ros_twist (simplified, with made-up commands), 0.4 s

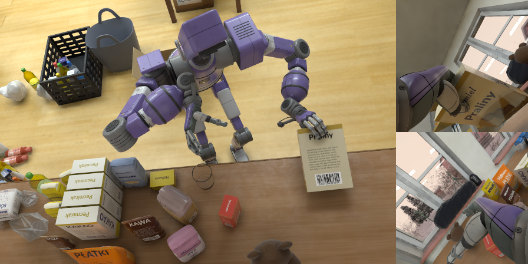R 503 -94 372, 86 48 -16, 47 -88 -9, 96, tips 15 -12 123, 21 106 124, 4 106 125, -13 107 122. L 526 286 121, 98 15 -16, -18 14 -97, 31, tips 14 -24 124, 21 -70 125, 4 -71 125, -13 -72 121. Camera 1094 -155 1303, -56 2 -83, 33 92 -20

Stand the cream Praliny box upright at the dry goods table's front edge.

right_twist: {linear: {x: 0.000, y: 0.000, z: 0.000}, angular: {x: 0.00, y: 0.00, z: 0.00}}
right_gripper: {position: 0.096}
right_thumb: {thumb_x: 0.000, thumb_y: 0.000, thumb_z: 0.000}
right_index: {index_x: 0.000, index_y: 0.000, index_z: 0.000}
right_middle: {middle_x: 0.000, middle_y: 0.000, middle_z: 0.000}
right_ring: {ring_x: 0.000, ring_y: 0.000, ring_z: 0.000}
left_twist: {linear: {x: 0.045, y: 0.027, z: 0.108}, angular: {x: 0.23, y: 0.67, z: -0.03}}
left_gripper: {position: 0.016}
left_thumb: {thumb_x: 0.000, thumb_y: 0.000, thumb_z: 0.000}
left_index: {index_x: 0.000, index_y: 0.000, index_z: 0.000}
left_middle: {middle_x: 0.000, middle_y: 0.000, middle_z: 0.000}
left_ring: {ring_x: 0.000, ring_y: 0.000, ring_z: 0.000}
